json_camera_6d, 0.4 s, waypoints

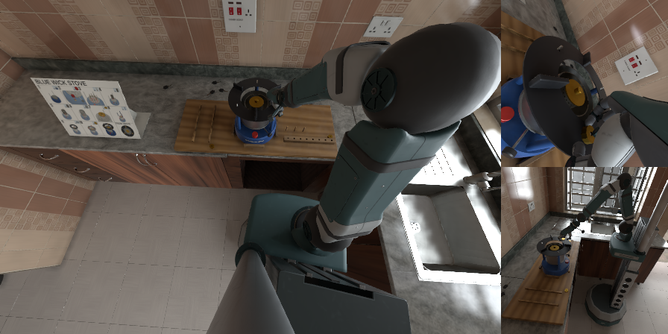R 110 -255 733, 21 23 95, -46 -83 31, 18, tips 18 25 106, 17 72 108, 7 44 74. Base. Head 12 67. Camera 831, 0 -39 -92
{"arm": {"position": [0.110, -0.255, 0.733], "rotation": [-0.863, 0.501, 0.067, -0.460, -0.833, 0.307], "gripper": 0.018, "thumb": [0.018, 0.025, 0.106], "index": [0.017, 0.072, 0.108], "middle": [0.007, 0.044, 0.074]}, "base": [0.000, 0.000, 0.000], "head": [0.204, 1.172]}

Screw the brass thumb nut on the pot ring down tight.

{"arm": {"position": [0.133, -0.259, 0.736], "rotation": [-0.881, 0.466, 0.081, -0.421, -0.851, 0.315], "gripper": 0.017, "thumb": [0.017, 0.024, 0.106], "index": [0.017, 0.068, 0.107], "middle": [0.007, 0.044, 0.074]}, "base": [0.000, 0.000, -0.001], "head": [0.205, 1.172]}
